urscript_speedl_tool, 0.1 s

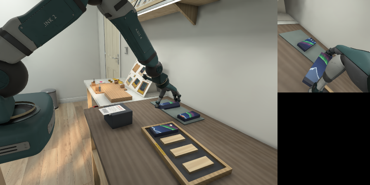R 163 289 721, 1 100 10, 87 -6 48, 96, tips 16 -22 118, 21 110 122, 4 109 124. Base. Camera 381, 1 30 95, 100 -3 0

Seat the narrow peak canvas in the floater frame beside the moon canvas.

speedl(in_tool([-0.204, -0.132, -0.009, 0.00, -0.19, 0.05]), a=5)
rq_move(0)
set_thumb([0.000, 0.000, 0.000])
set_index([0.000, 0.000, 0.000])
set_middle([0.000, 0.000, 0.000])
set_base([0.000, 0.000, 0.00])
